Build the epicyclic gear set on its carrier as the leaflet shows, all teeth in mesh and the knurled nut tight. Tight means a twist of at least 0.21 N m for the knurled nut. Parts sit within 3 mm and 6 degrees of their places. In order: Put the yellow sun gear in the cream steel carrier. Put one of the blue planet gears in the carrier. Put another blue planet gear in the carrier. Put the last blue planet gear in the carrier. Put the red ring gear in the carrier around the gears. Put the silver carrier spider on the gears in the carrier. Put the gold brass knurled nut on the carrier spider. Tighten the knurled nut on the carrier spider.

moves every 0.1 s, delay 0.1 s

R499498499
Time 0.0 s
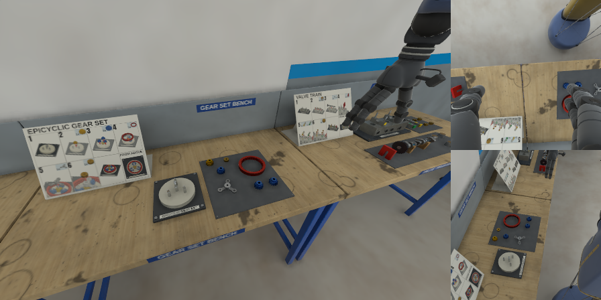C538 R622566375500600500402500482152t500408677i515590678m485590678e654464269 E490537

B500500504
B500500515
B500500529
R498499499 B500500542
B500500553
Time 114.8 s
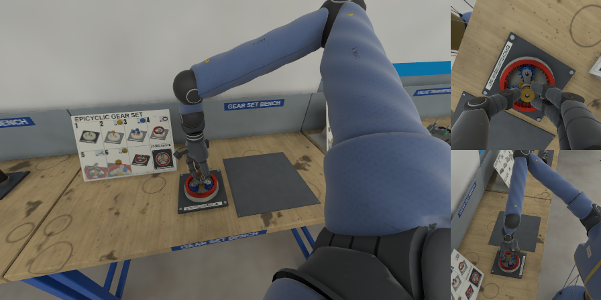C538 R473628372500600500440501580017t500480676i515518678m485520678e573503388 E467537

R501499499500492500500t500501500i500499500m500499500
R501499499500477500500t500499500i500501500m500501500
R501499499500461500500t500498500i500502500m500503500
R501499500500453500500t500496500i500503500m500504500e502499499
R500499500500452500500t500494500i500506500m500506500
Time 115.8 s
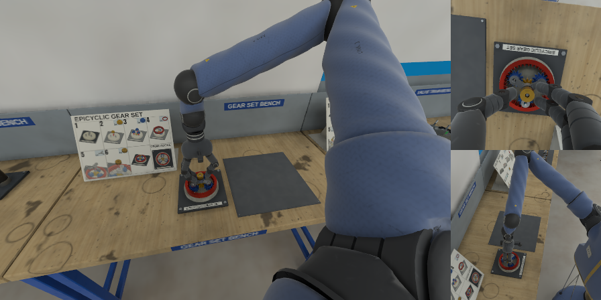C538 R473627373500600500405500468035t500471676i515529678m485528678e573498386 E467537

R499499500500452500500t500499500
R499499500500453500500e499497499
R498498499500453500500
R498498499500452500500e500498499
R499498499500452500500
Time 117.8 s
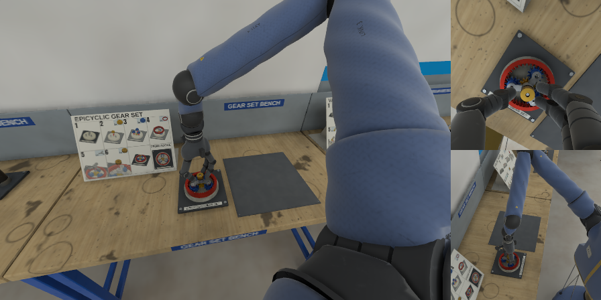C538 R472628372500600500561500580036t500470676i515529678m485528678e567485379 E467537

R501499499500453500500t500504500i500496500m500495500e499498498
R501499498500453500500t500504500i500496500m500495500
R500499498500459500500t500504500i500496500m500495500e501500500
R500498498500479500500t500504500i500496500m500495500e504506503
R500499499500502500500t500504500i500496500m500501500e506511506
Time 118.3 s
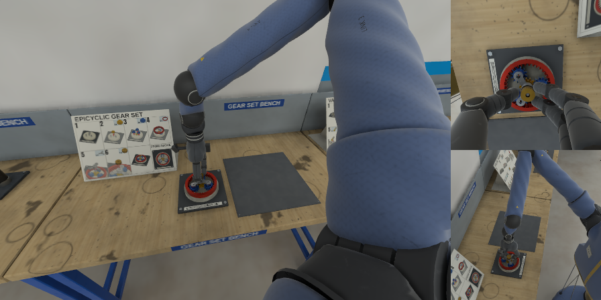C538 R473628372500600500488500599024t500476676i515523678m485522678e566483378 E467537

R499499499500525500500t500504500i500500501e504511506
R499499499500541500500t500499500m500498499
R498499499500547500500t500502499i500498499m500495499e504509505
R498498499500548500500t500506498i500494498m500492498
R499499499500548500500t500509496i500493497m500491497e503509505
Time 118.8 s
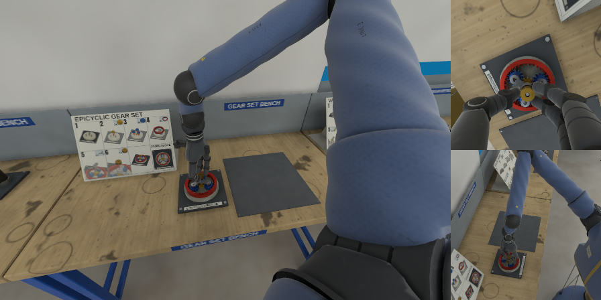C538 R472628372500600500535500594020t500478676i515521678m485521678e568487380 E467537

R499499499500548500500t500508497
R499498499500548500500t500508497i500494498e504509504
R499498499500547500500m500492498
R499499500500547500500e503509504
R499498500501548499500e503510506
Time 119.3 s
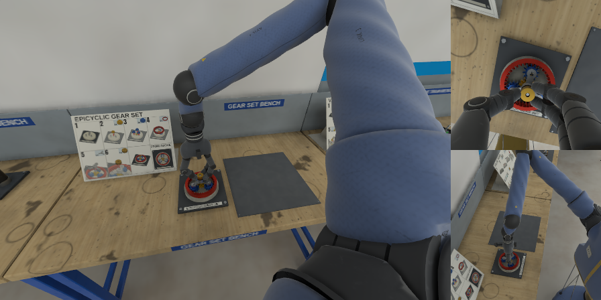C538 R472628372499600500595501530017t500480676i515520677m485520678e569490382 E467537

R500498500501548499500
R500499500500548500500
R500498499500548500500e506509504
R500498499501547500500
R500499499501547500500
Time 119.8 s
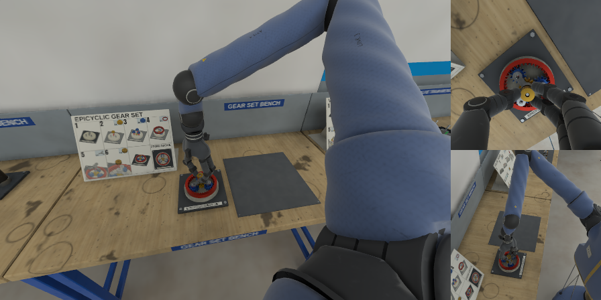C538 R472628373500600500576500435017t500480676i515519677m485519678e570494384 E467537

R501499499500548500500e505508503
R501499499500548500500
R501499499500547500500e505509504
R501498499500547500500
R501499498500548500500e505509503
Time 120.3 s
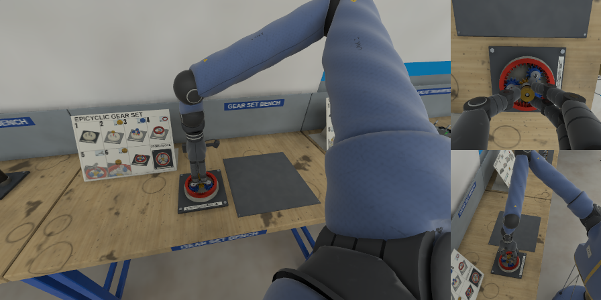C538 R473628373500600500505500400017t500480676i515519677m485519678e571496385 E467537

R501499498500548499500
R501499498500548499500e504509504
R501499497501548500500
R501499497501548500500e505508503
R500499497500547500500
